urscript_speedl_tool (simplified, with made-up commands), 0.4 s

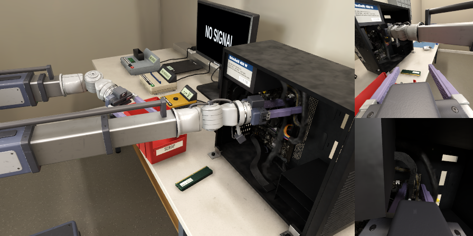R 321 366 640, 98 -3 19, 19 0 -98, 36. L -103 437 688, 76 27 -59, -61 0 -79, 80. Camera 622, 0 53 85, 100 1 0

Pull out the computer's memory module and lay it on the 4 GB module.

right: speedl(in_tool([-0.002, -0.002, -0.022, 0.01, -0.01, 0.00]), a=5)
right: rq_move(141)
left: speedl(in_tool([0.000, 0.000, 0.000, 0.00, 0.00, 0.00]), a=5)
left: rq_move(0)
